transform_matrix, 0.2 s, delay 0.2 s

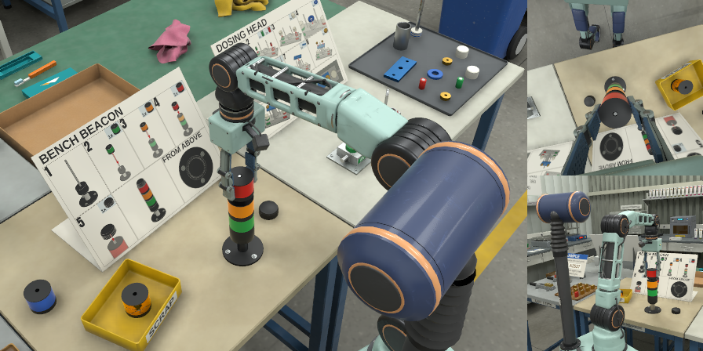R 447 127 227, 0 0 -100, -31 95 0, 55. Base. Camera -315 522 1100, 61 -36 -71, -51 -86 0
matrix: -0.951 -0.309 -0.002 0.447 -0.309 0.951 -0.002 0.127 0.002 -0.001 -1.000 0.227; gripper: 0.055
base: 0.000 0.000 0.000

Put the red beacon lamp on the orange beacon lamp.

matrix: -0.951 -0.308 -0.002 0.446 -0.308 0.951 -0.002 0.127 0.003 -0.001 -1.000 0.213; gripper: 0.044
